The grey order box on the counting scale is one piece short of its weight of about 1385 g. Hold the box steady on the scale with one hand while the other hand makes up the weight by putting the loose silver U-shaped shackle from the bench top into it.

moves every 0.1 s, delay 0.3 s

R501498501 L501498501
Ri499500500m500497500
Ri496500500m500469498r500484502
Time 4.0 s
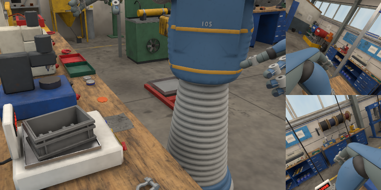C525 R452526517476556420403490522153t526483696i537667699m507668700r478668694e428466635 L588564432410542494500512599154t526517696i537333699m507332700r478331694e710466512

Ri493500499m501431477r500434490
Ri492500499m503416440r502407454
Ri494501499m503441434r504423417
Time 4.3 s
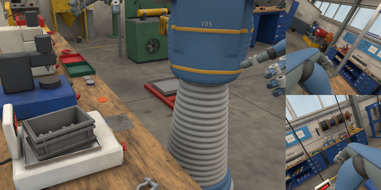C525 R452526517476556420403490522153t526483696i537667698m507667700r478668694e428466635 L589564432410542495500512599154t526517696i537333699m507332700r478331694e710466512

Rm503476455r504467428
Ri499500500m501494483
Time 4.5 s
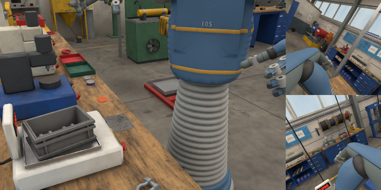C525 R452526517476556420403490522139t526483696i533666698m507629694r478640695e428466635 L589564432410542495500512599154t526517696i537333699m507332700r478331694e710466512

Rm500498490
Rm500500493r500500498 L500499502
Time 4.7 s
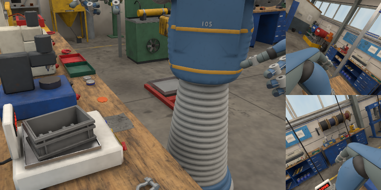C525 R452526517476556420403490522113t526483696i528667697m510576643r480570644e428466635 L589564432410542495500512599154t526517696i537333699m507332700r478331694e710466512

Li499500500m500503500
Li496500500m500531498r500517502
